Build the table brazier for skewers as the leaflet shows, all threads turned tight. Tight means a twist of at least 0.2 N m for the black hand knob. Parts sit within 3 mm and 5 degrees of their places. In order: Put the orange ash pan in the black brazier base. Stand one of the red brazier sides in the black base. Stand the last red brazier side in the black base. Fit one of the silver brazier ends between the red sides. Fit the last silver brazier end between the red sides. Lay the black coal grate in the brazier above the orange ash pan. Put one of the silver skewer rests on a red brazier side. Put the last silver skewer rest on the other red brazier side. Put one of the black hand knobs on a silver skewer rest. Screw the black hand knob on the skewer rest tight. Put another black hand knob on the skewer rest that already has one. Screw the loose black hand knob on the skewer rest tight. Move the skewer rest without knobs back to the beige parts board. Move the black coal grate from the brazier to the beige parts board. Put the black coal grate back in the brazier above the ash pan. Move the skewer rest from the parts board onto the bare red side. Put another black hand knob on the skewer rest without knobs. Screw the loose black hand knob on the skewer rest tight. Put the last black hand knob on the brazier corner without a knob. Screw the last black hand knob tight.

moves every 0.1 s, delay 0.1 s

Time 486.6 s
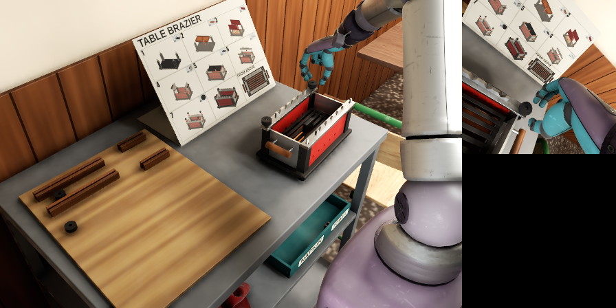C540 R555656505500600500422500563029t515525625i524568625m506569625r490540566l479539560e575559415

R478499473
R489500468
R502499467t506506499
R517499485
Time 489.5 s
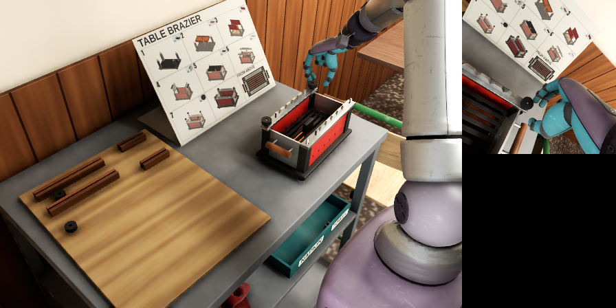C540 R558656506500600500423500564029t515525624i524569625m506569625r490540566l479539560e575560416

R476499479
R478499473
R487499467
R501499467t507506500
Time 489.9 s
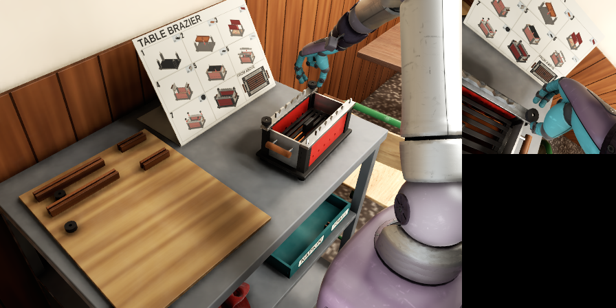C540 R552656501501600500423500564035t510519625i524568625m506569625r490540566l479539560e573556411

R516499485t505506499
R525499507t501502500
R529500525t499500500
R530500532e506519523
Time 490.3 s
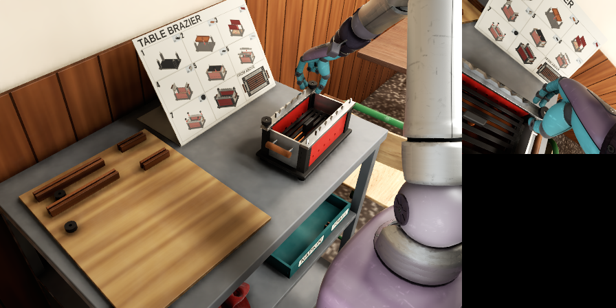C540 R554656497500600500422500563030t516526624i524568625m507572626r490540566l479539560e575555410

R515500530
R494499523
R479499507
R474500490
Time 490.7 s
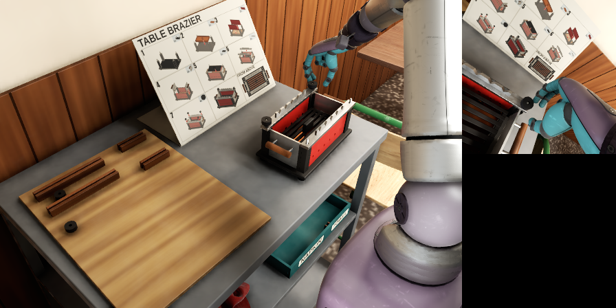C540 R558656506500600500423500564028t515525625i524569625m506569625r490540566l479539560e574560416

R476499479
R478499473
R488499468t505502500
R501499467t508506500
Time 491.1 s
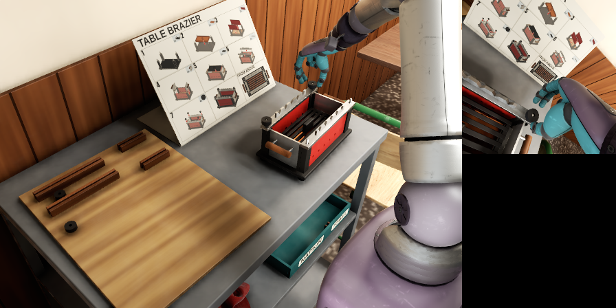C540 R552656501501600500423500564035t510519625i524568625m506569625r490540566l479539560e573556411

R516499485t505506499
R525499507t501501500
R529499525t499500500
R530500532
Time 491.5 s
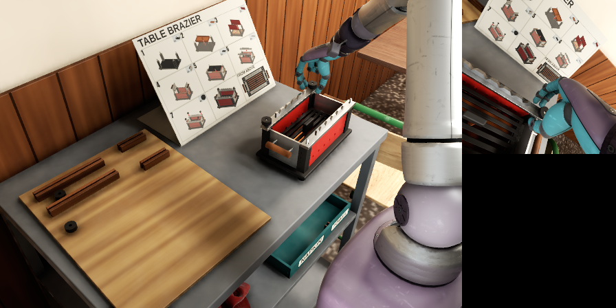C540 R554656497500600500422500563030t516525624i524568625m507572626r490540566l479539560e575555410

R514500530
R494500523
R479499506
R475499490e487495494
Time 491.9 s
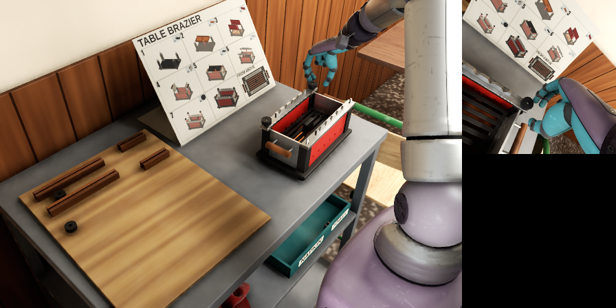C540 R558656506500600500423500563029t515525625i524569625m506569625r490540566l479539560e575560416

R476499478e488488486
R479499473
R488500468t505502500
R501499467t507506499
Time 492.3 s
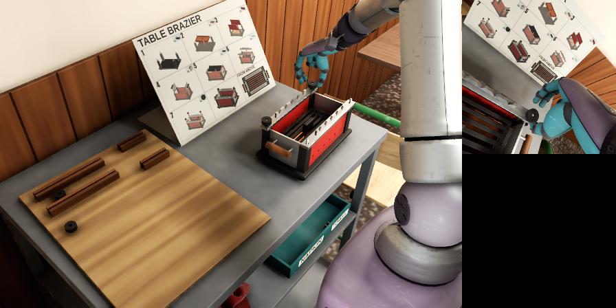C540 R553656502501600500423500564034t509520625i524568625m506569625r490540566l479539560e573557413

R515499485
R525499507t501501500
R529499525t499500500
R531500531
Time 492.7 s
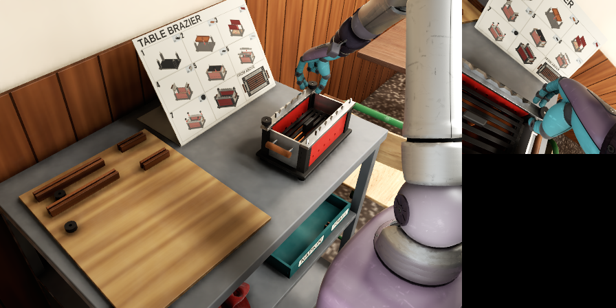C540 R554656497500600500422500563030t516525624i524568625m507572626r490540566l479539560e575555410

R518500521t499500500
R501500507500499500500
R486499494500492500500i499496499
R481499488500485500500
